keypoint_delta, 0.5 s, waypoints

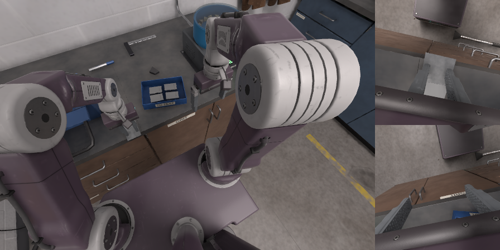R 78 488 357, 0 100 0, -88 0 -48, 110. L -240 611 294, 0 100 1, -88 0 -47, 33. Camera 624, 0 89 46, 100 0 0

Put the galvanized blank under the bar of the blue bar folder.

R500499499500500501500501501 L507504483502500498502500497
